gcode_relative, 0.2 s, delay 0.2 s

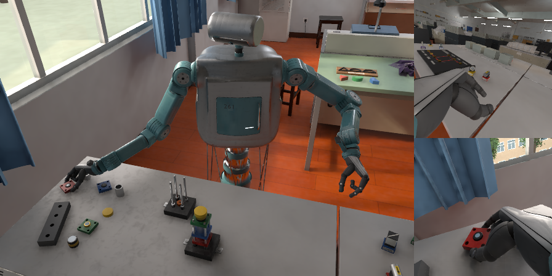R 351 -752 815, 59 -57 -57, -70 -72 0, 32, tips 15 15 124, 15 80 125, 6 43 70. L 515 380 934, 56 -56 -62, -71 -70 0, 11, tips 15 -28 124, 15 -66 125, 6 -44 74. Base. Camera 1424 -62 1770, -83 -5 -55, -4 100 -4

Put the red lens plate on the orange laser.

T1 G91 G1 X0.1 Y0.0 Z17.2 A-0.4 B-0.1 C0.0 S16.9
T1 M100 (middle) 0.0 0.0 -1.1
T2 G91 G1 X0.0 Y0.0 Z0.0 A0.0 B0.0 C0.0 S11.9
